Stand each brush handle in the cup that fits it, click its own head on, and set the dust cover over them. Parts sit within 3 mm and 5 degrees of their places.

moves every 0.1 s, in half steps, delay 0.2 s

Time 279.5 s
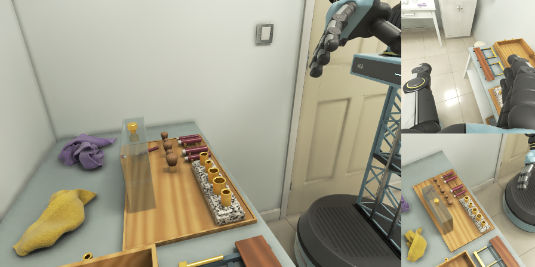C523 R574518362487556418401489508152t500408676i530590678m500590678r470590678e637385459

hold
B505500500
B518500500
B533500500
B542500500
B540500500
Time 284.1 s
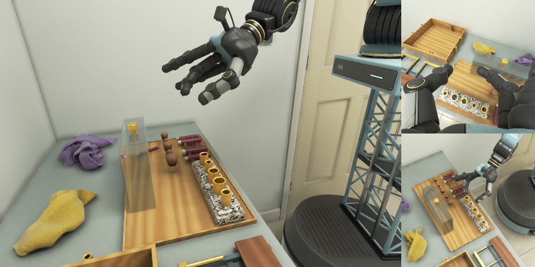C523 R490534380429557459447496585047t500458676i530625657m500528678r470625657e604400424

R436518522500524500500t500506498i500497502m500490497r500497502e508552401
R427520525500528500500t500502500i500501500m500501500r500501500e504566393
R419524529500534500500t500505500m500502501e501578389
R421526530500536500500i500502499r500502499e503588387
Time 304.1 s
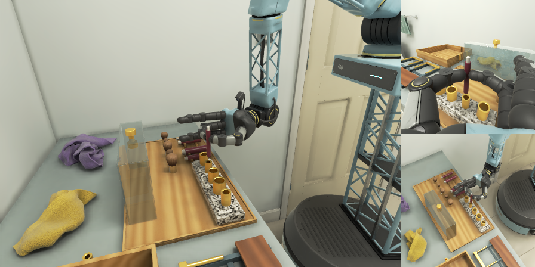C523 R498573398429500430430499571004t500483658i530600674m500511660r470600674e547458429

hold
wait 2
R500502500
hold
hold
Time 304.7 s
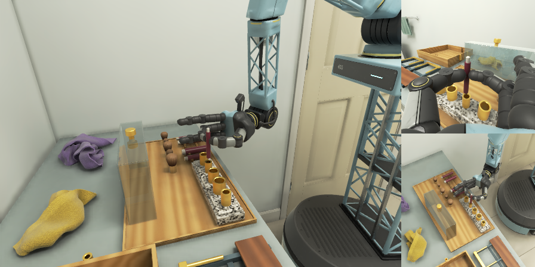C523 R498573398429500429429499571004t500483658i530600674m500511660r470600674e547459429

hold
hold
R501502503501500498500e496498512
R499506504503500499500e493498524
R499508504e491502528
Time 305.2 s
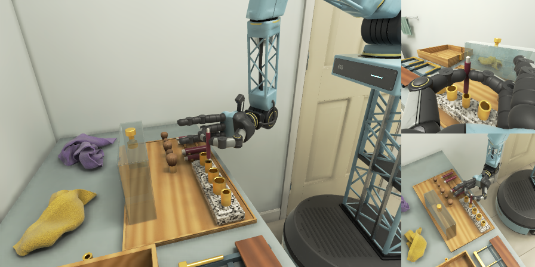C523 R498573398429500429429499571004t500483658i530600674m500511660r470600674e547459430

R500508500e490504525
R501510498e489506526
R499512502e488508528
R499512502e489508526
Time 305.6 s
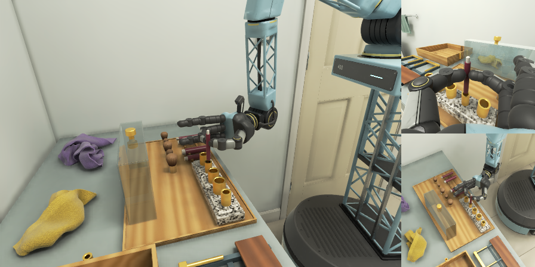C523 R498575398429501430430498571004t500483658i530600674m500511660r470600674e545460436

R500510500e489508526
R501510498e490508525
R499510502e491510528
R502512501e491510528
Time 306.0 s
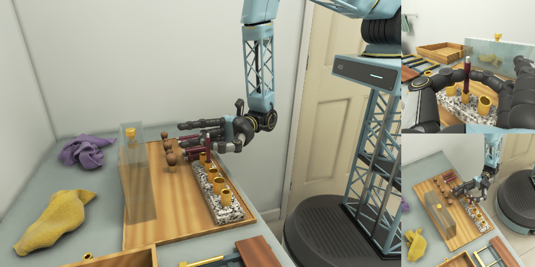C523 R498577398429501430430498571004t500483658i530600674m500511660r470600674e542462441

R502512501e491510528
R500512500e491510528
R500510500e492510526
R499510502e492512526
